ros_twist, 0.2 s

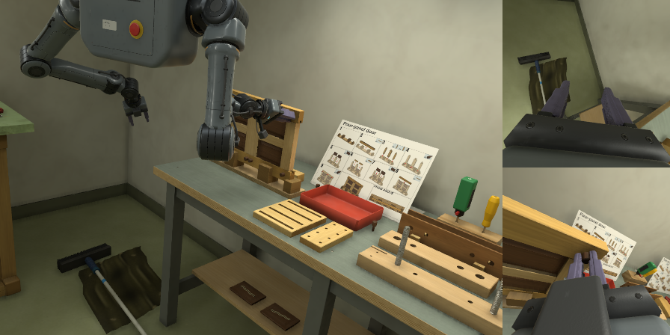R 426 -324 1105, 86 -46 -21, -23 -73 64, 14. L 454 394 930, 57 23 -79, 68 -67 30, 58. Base. Camera -1011 -869 1452, 85 40 -34, 46 -88 12

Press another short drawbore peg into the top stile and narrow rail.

right_twist: {linear: {x: -0.092, y: 0.041, z: 0.015}, angular: {x: 0.00, y: 0.00, z: 0.00}}
right_gripper: {position: 0.028}
left_twist: {linear: {x: 0.000, y: 0.000, z: 0.000}, angular: {x: 0.00, y: 0.00, z: 0.00}}
left_gripper: {position: 0.058}
cmd_vel: {linear: {x: 0.000, y: 0.000}, angular: {z: 0.00}}
